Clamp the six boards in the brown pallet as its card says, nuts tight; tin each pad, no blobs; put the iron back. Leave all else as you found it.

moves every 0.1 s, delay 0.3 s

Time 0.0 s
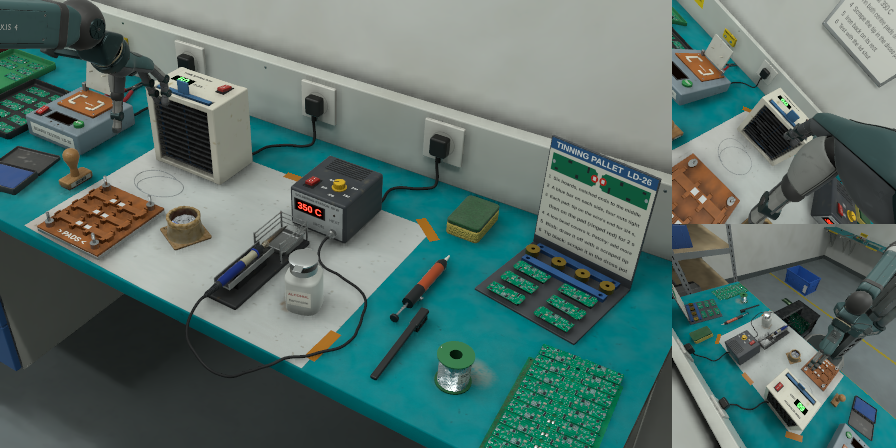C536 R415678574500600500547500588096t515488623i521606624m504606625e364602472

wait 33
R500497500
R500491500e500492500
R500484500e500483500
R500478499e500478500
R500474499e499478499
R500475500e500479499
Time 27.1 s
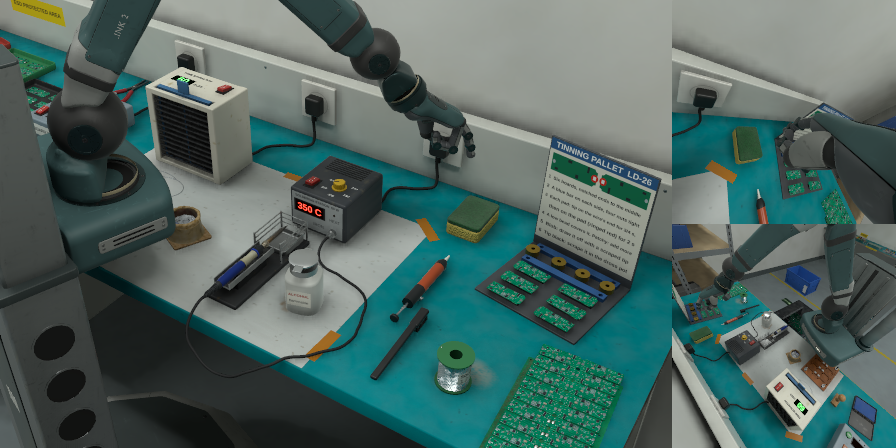C536 R543685546500600500599500515000t533578594i529610621m505540564e448577527

hold
hold
hold
hold
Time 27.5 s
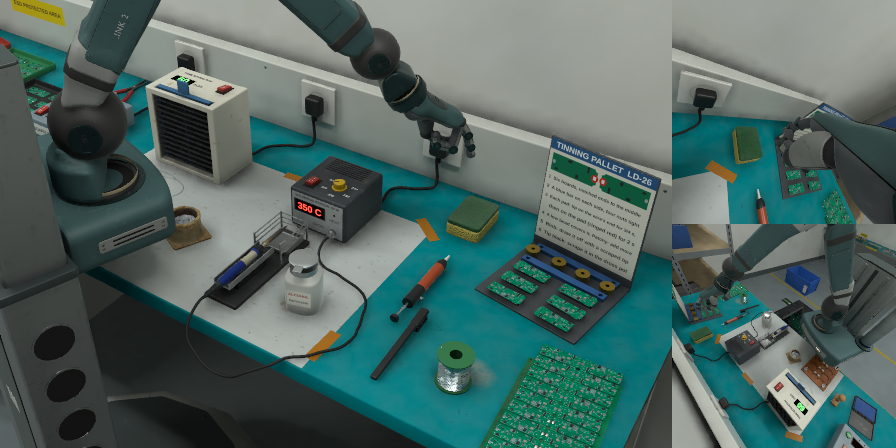C536 R543685546500600500599500515000t533578594i529610621m505540564e448577527

hold
hold
R500502499
R500512497500501500500
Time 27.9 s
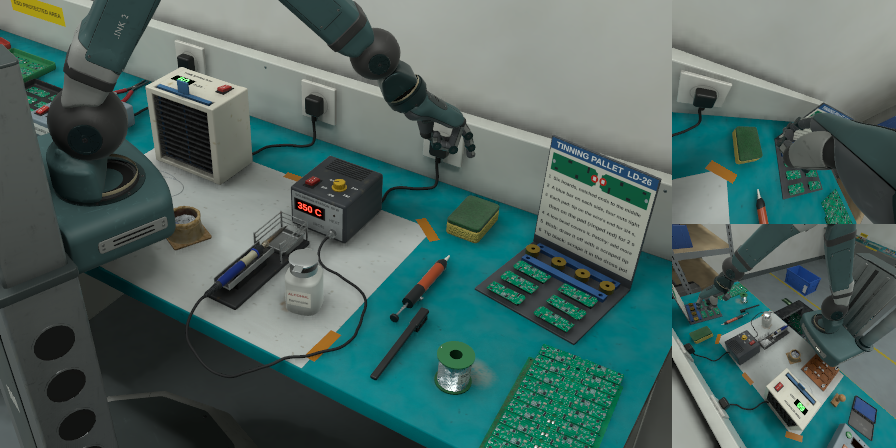C536 R543685546500600500599500515000t533578594i529610621m505540564e448577527

R501524493
R502537489500502500500
R502546487500503500500
R502548486500503500500
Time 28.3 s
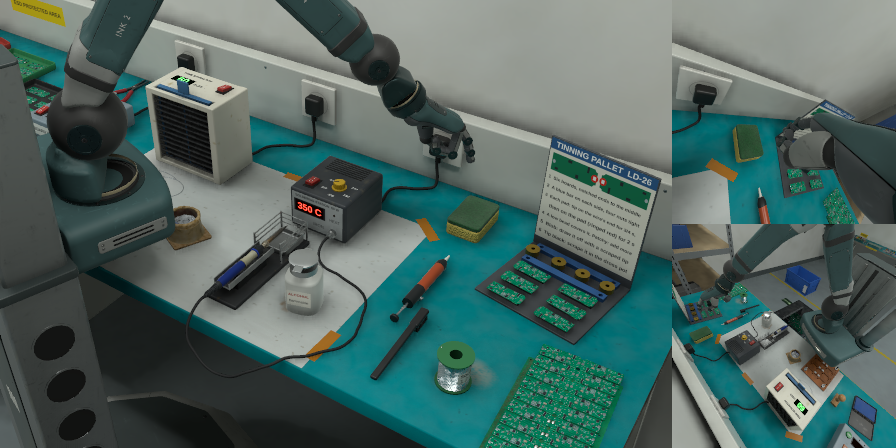C536 R544690544500600500599500514000t533578594i529610621m505540564e451578527

R502546487500503500500
R502537491
R502527495
R502521498
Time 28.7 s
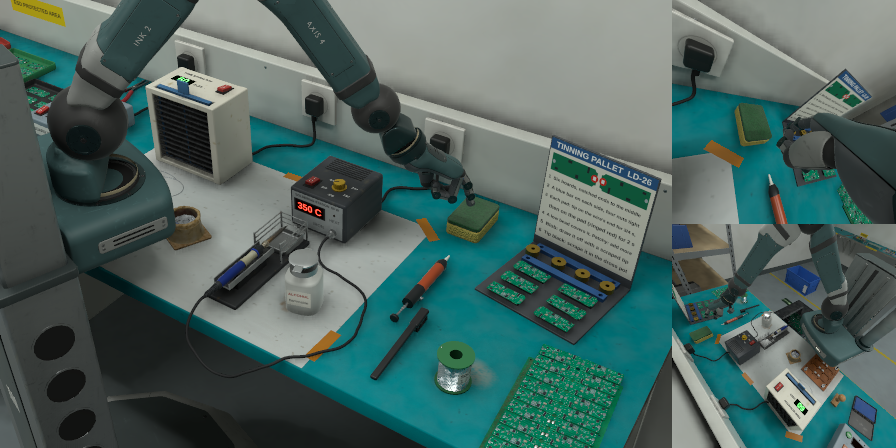C536 R544710539499600500599501510000t533578594i529610621m505540564e464587526

R502520500
R503519501
R503517501
R501510500
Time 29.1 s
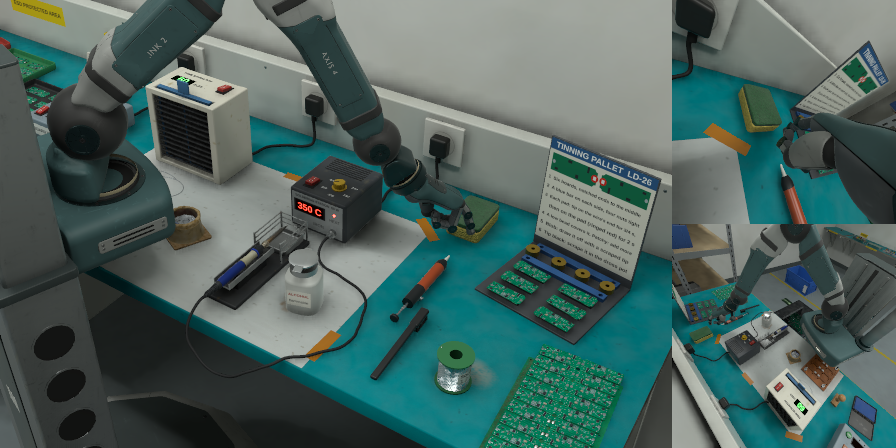C536 R545721538500600500600501510000t533578594i529610621m505540564e471593527

hold
hold
hold
hold
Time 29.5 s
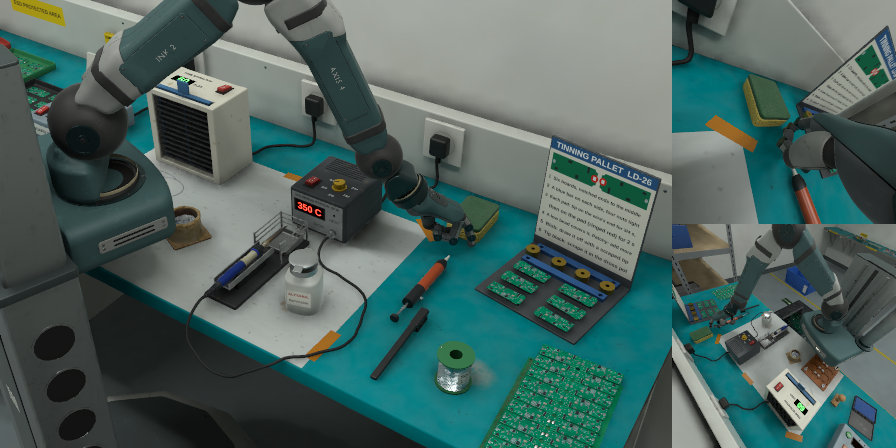C536 R546726538500600500600500510000t533578594i529610621m505540564e474597527

R500500502
R501500504500499500500
R501500505
R501500506500499500500
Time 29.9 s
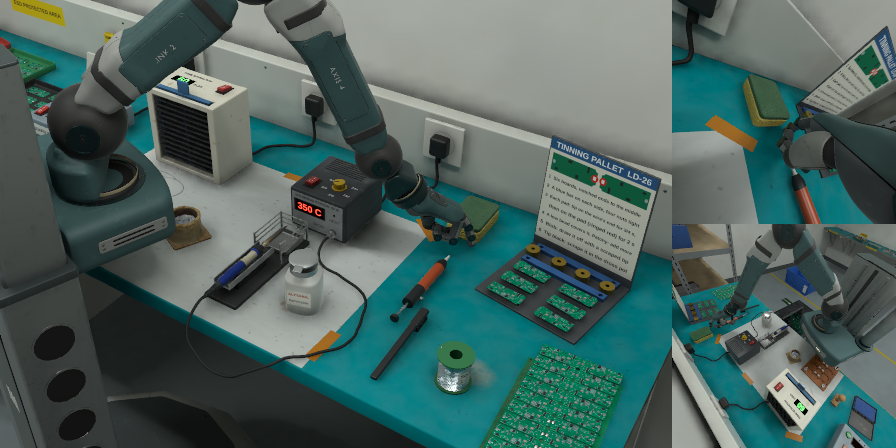C536 R546726538500600500600500510000t533578594i529610621m505540564e474597527

R501499506
R501499506500499500500
R501500506
R501500506500499500500
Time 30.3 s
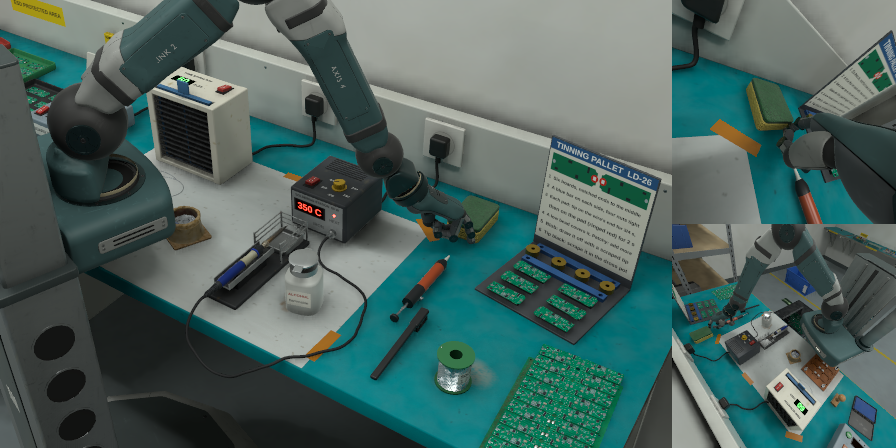C536 R547726540500600500599500511000t533578594i529610621m505540564e474597528

R500500506500498500500
R500500506
R501500506
R501500506500499500500
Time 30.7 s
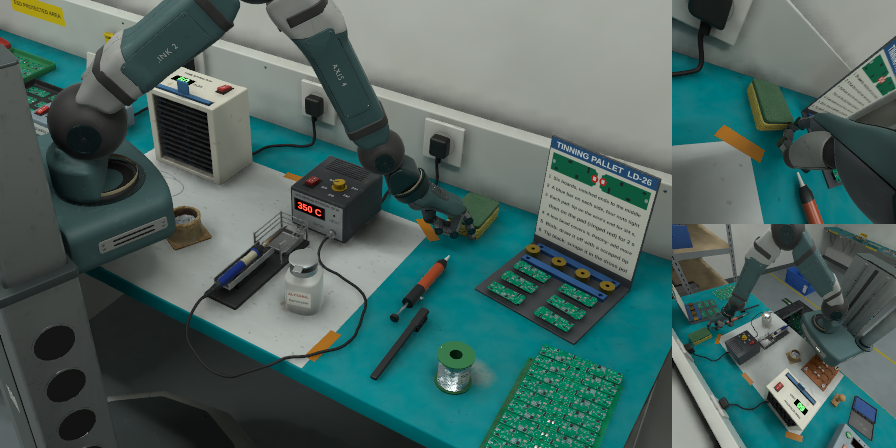C536 R547726543500600500599500513000t533578594i529610621m505540564e474597529

R501500506
R501500506500499499500
R501500506500499499500
R501500506500499500500
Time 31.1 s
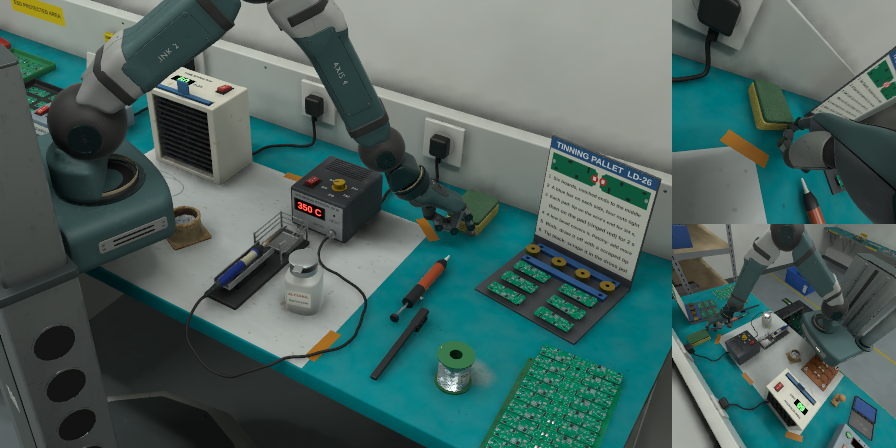C536 R547726545500600500599500515000t533578594i529610621m505540564e474598531

R501500506500499500500
R500500506500499500500
R500500504500499500500
hold
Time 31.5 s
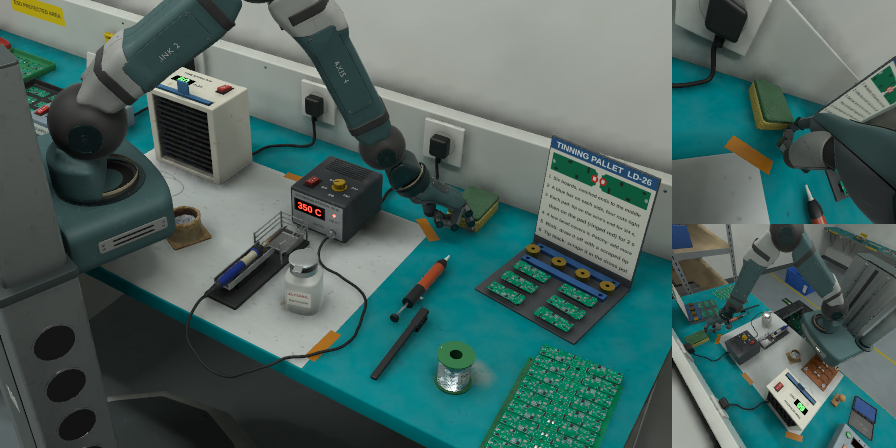C536 R548726548500600500599500516000t533578594i529610621m505540564e474598532

hold
hold
hold
R499489497
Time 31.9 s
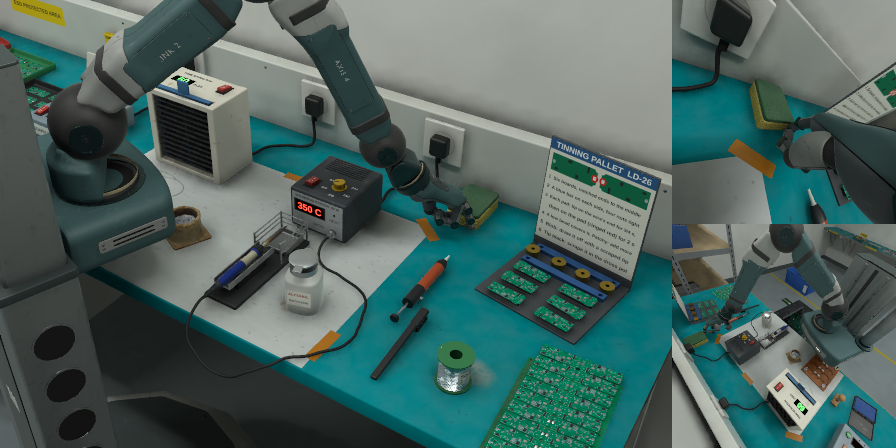C536 R548726549500600500599500517000t533578594i529610621m505540564e474598532

R498477493500501500500
R497468486500503500500
R498463478500505500500
R503464471500506501500
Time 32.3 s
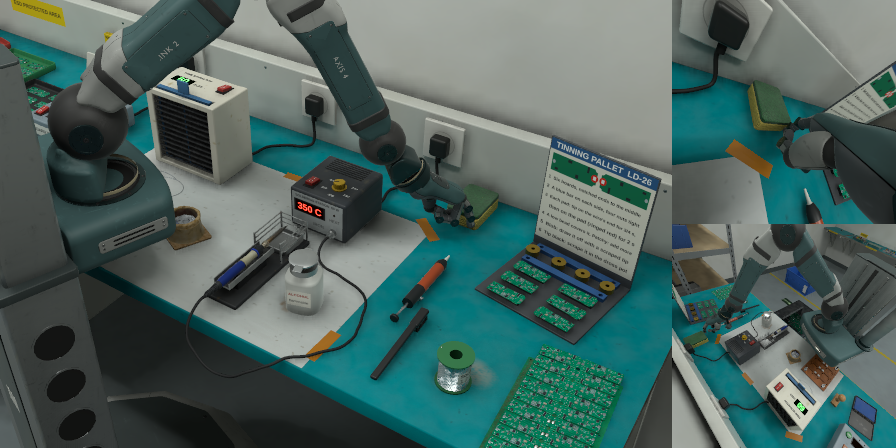C536 R547721548500600500599500516000t533578594i529610621m505540564e472595531

R511469466500507501500
R524481467500507500500
R535492469500506500500
R541498470500505500500
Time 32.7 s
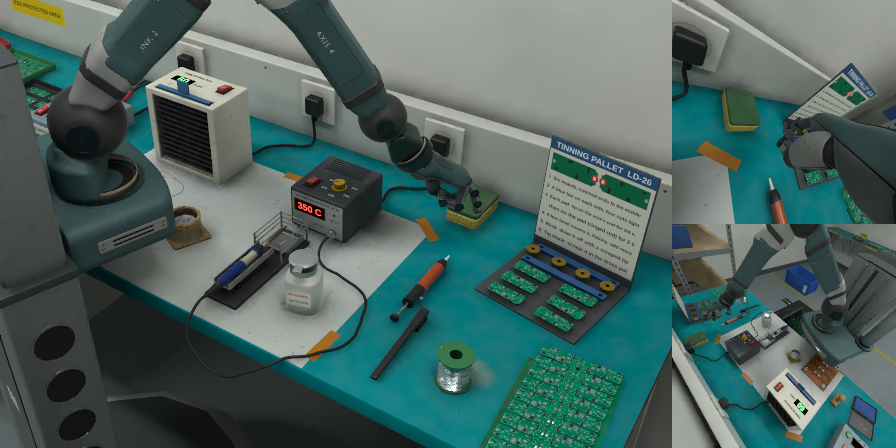C536 R549706536500600500600500508000t533578594i529610621m505540564e463586525

R542499470500505500500
R542500471500505500500
R542500472500504499500
R542500471500504499500
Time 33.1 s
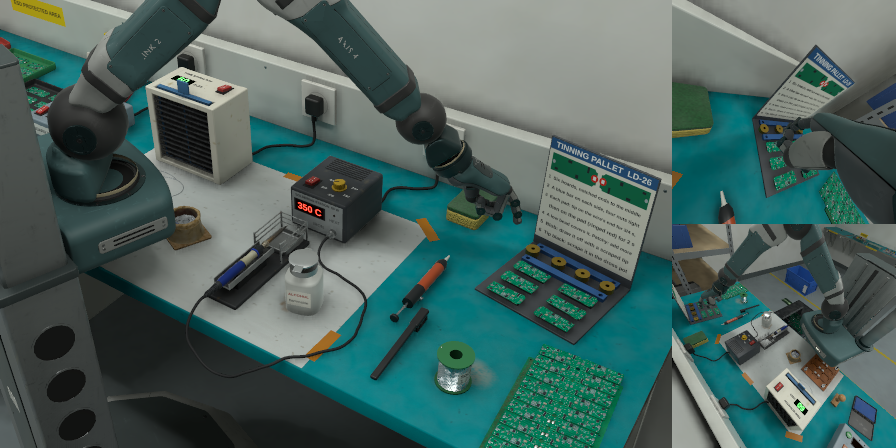C536 R566704523499600500600501499000t533578594i529610621m505540564e471593520

R541501472500504499500
R542507476500503499500
R543513483500502499500
R539522493
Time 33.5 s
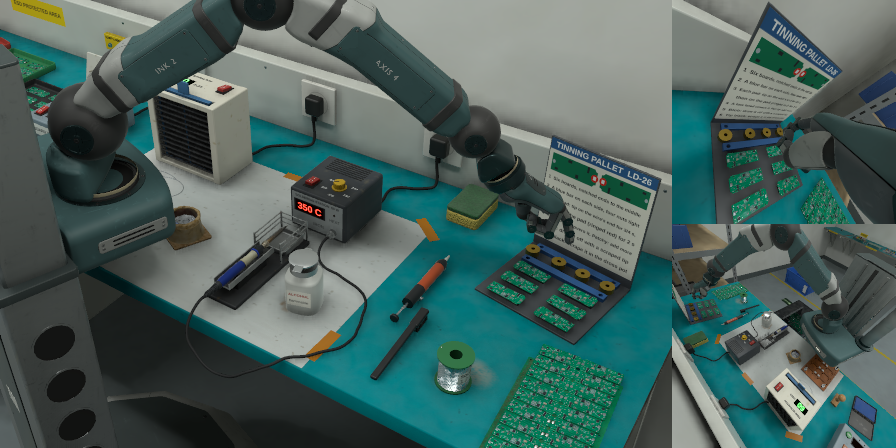C536 R584704511499600500600501492000t533578594i529610621m505540564e480605515

R532528502500499499500
R523526507
R515519507500498499500
R507510505
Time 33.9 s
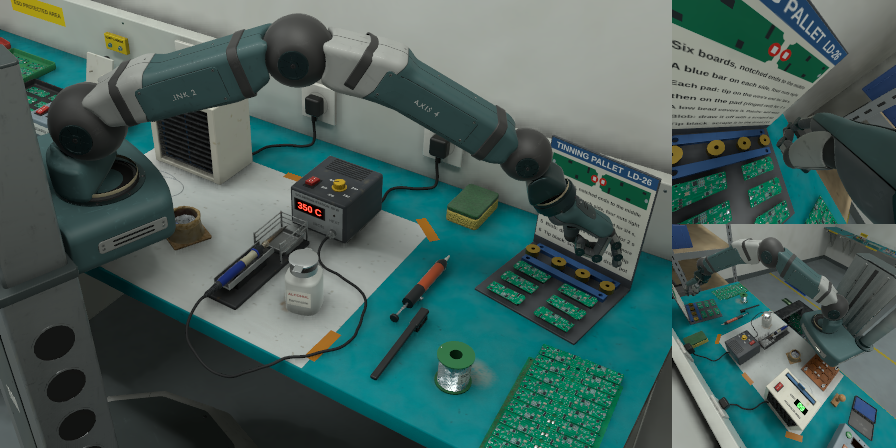C536 R601713508499600500600501491000t533578594i529610621m505540564e491626514

hold
R500499501500500499500
R500499500
hold
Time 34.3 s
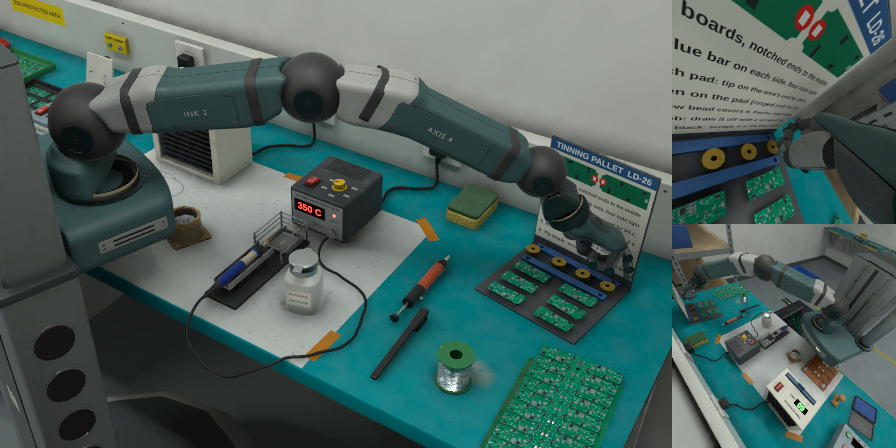C536 R605718510499600500600501492000t533578594i529610621m505540564e493635514

R500505500
R500514501
R499519501
R498517502
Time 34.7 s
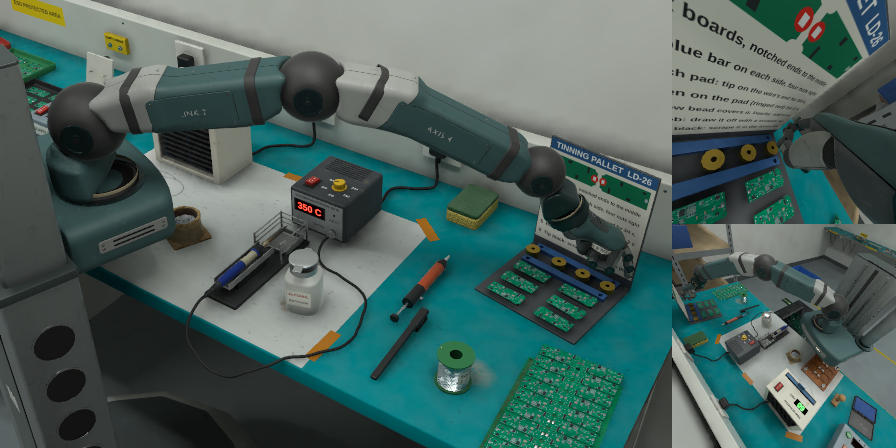C536 R605718510500600500600500492000t533578594i529610621m505540564e493635514

R494511505500499500500
R489504510
R485500514500498500500
R484500515500498500500
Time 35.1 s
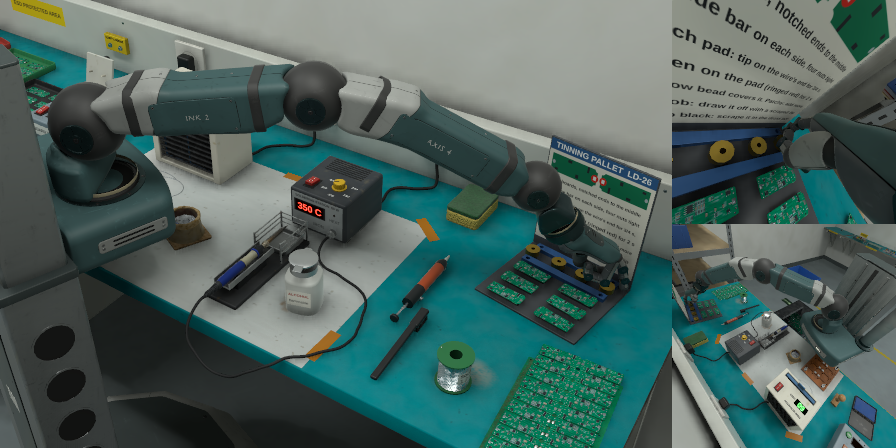C536 R604725511500600500600500493000t533578594i529610621m505540564e494638515

R485500514500498500500
R485500514500498500500
R484500515500498500500
R484500515500498500500
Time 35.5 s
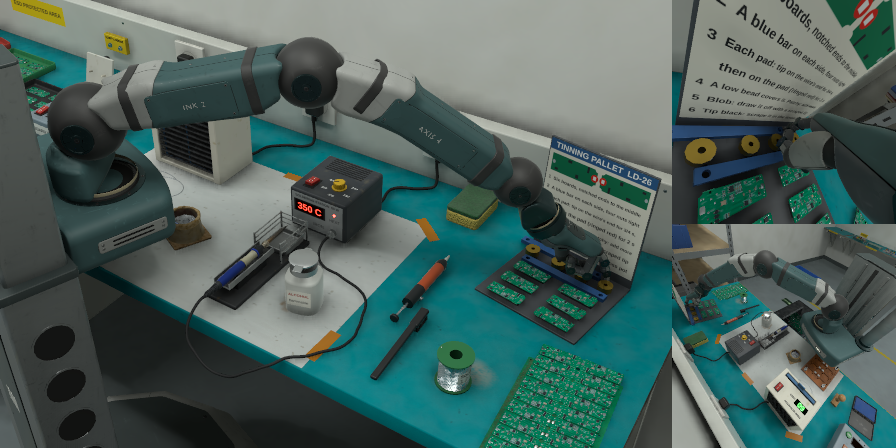C536 R597726517500600500600500495000t533578594i529610621m505540564e492629517

R485500514500498501500
R484500514500498501500
R485499514500497500500
R486497514
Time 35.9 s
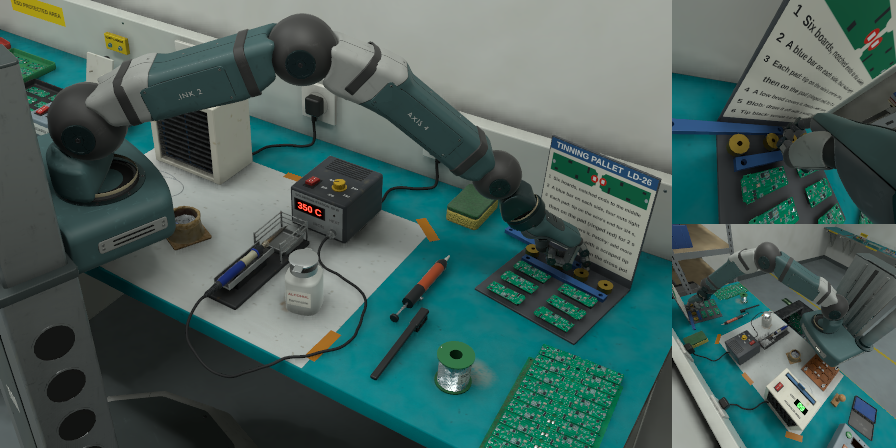C536 R590726523500600500600500499000t533578594i529610621m505540564e489622520

R490493510
R497486503
R501485500
R501491499
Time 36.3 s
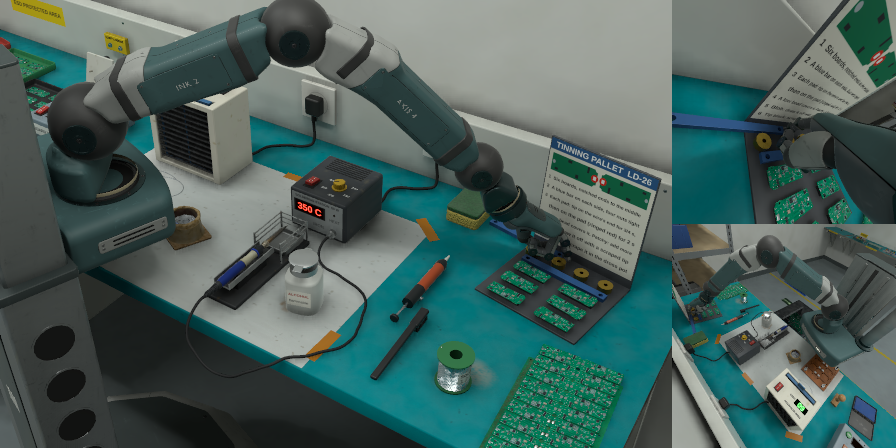C536 R584724528501600500600499501000t533578594i529610621m505540564e487616522

R500498500
hold
hold
R504499491500501500500
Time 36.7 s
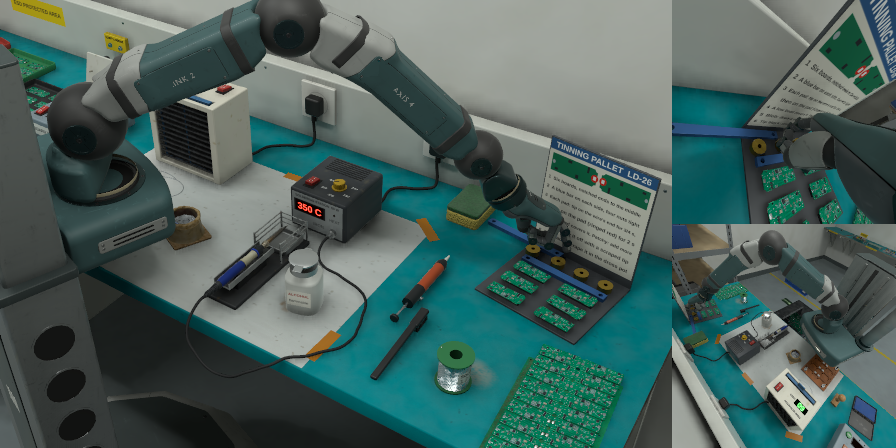C536 R585720528500600500600500501000t533578594i529610621m505540564e486614522

R510498481500503500500
R515497471500504500500
R518497464500505500500
R518496461500506500500
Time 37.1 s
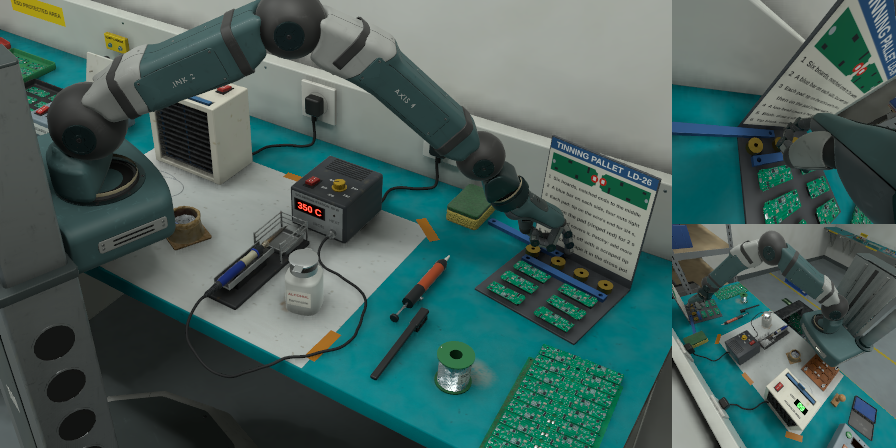C536 R587720524500600500600500499000t533578594i529610621m505540564e486615520

R518496463500505500500
R514497471500504500500
R510498479500503500500
R505499489
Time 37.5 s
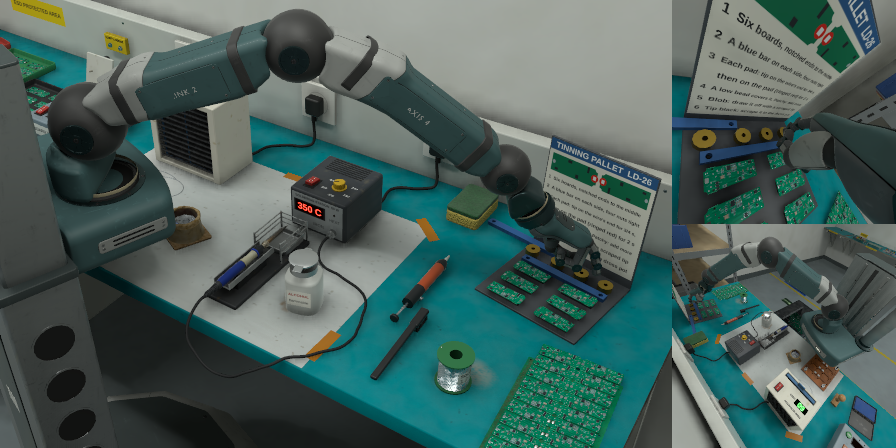C536 R595718508500600500600500491000t533578594i529610621m505540564e489622514

hold
hold
hold
R500510499500500499500
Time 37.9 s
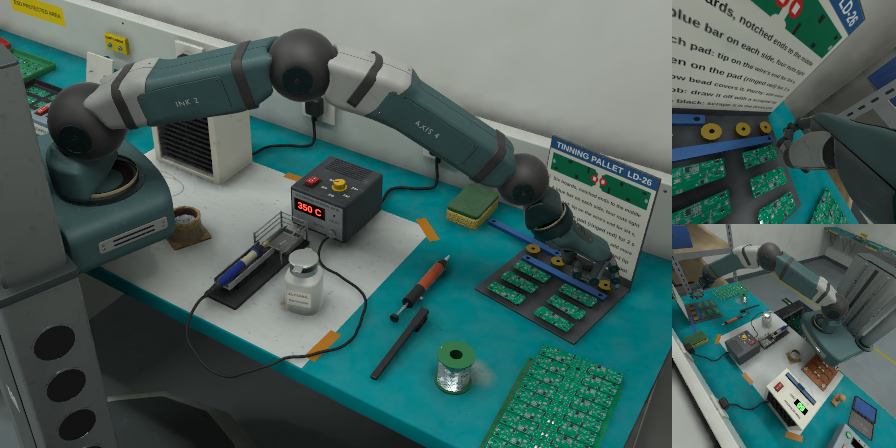C536 R597718503499600500599501489000t533578594i529610621m505540564e490625512

R500519499
R498519501
R495513504
R490507509500499500500
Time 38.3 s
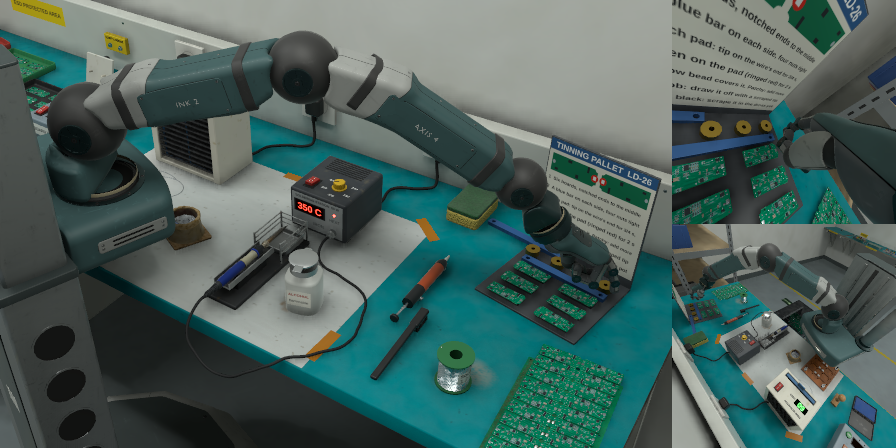C536 R597722503500600500599500488000t533578594i529610621m505540564e491628511

R486502513500498500500
R484499515500498500500
R484500515500498500500
R484500515500498500500
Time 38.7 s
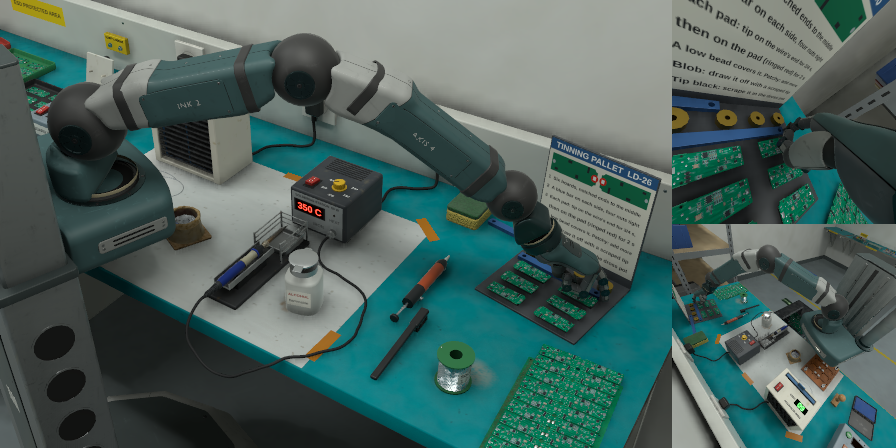C536 R593725506500600500599500490000t533578594i529610621m505540564e490625513

R484500515500498500500
R484500515500498501500
R484500515500498501500
R484500515500497500500
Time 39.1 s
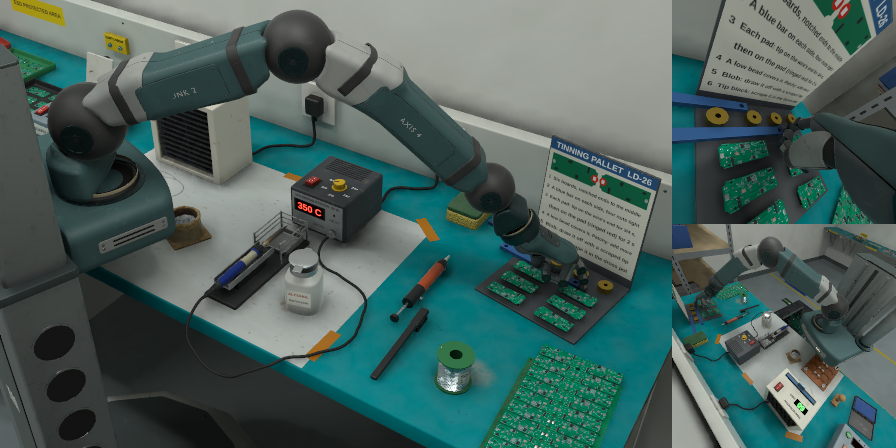C536 R586725512501600500600499493000t533578594i529610621m505540564e488618515

R484500515
R484500515500498500500
R484500515500497501500
R485499514
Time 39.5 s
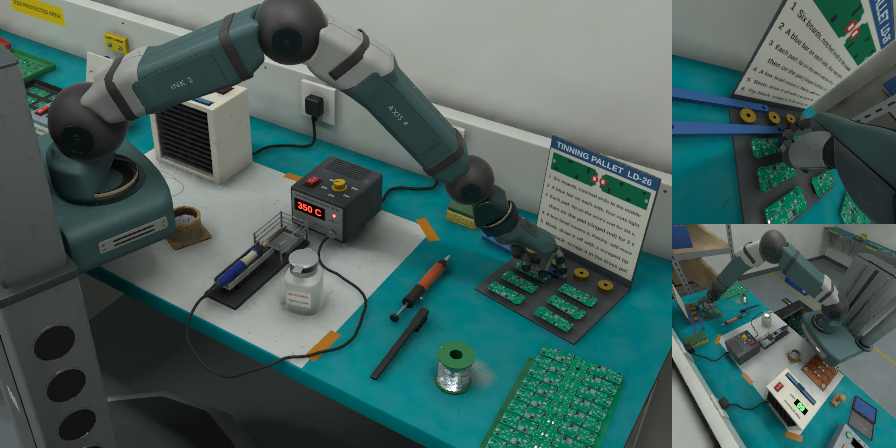C536 R579725519501600500600499496000t533578594i529610621m505540564e485613518

R487496512500498500500
R494489507
R500484501
R501488499
